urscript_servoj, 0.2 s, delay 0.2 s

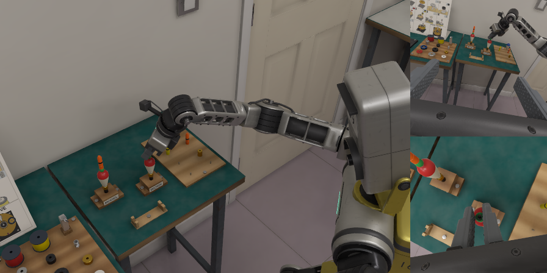R joints 90 8 -61 61 -126 92 40, 641 -52 136, 51 4 -86, 7 -100 -1, 13. L joints 129 128 -50 121 -35 88 -9, 160 374 323, 82 -53 -23, -54 -84 1, 110. Torso joints 236. Base. Camera 205 754 998, 23 -71 -66, -95 -32 1
servoj([1.5693, 0.1414, -1.0660, 1.0585, -2.2074, 1.6009, 0.7057]) # right
rq_move(225) # right
servoj([2.2496, 2.2289, -0.8704, 2.1124, -0.6101, 1.5351, -0.1513]) # left
rq_move(0) # left
set_torso([0.236])
set_base([0.000, 0.000, 0.0000])

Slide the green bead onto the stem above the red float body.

servoj([1.5592, 0.1463, -1.0680, 1.0691, -2.2120, 1.5953, 0.7106]) # right
rq_move(200) # right
set_base([0.000, 0.000, 0.0001])
